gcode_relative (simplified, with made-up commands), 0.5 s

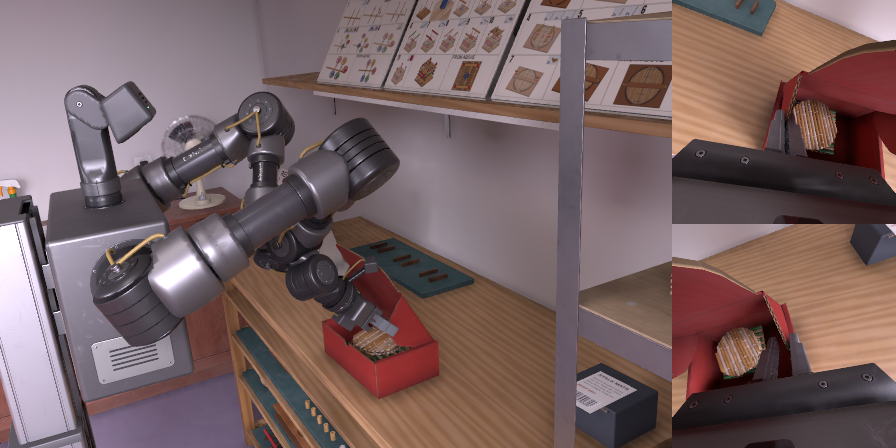R 517 -111 143, 72 6 -70, 3 -100 -5, 16. L 505 93 141, 71 8 -70, 15 -99 3, 2. Base. Camera 38 -1128 720, 34 89 -30, 92 -38 -9

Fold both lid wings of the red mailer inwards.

T1 G91 G1 X-17.7 Y-13.6 Z42.0 A19.0 B11.3 C1.3 S36.4
T2 G91 G1 X0.0 Y0.0 Z0.0 A0.0 B0.0 C0.0 S0.0
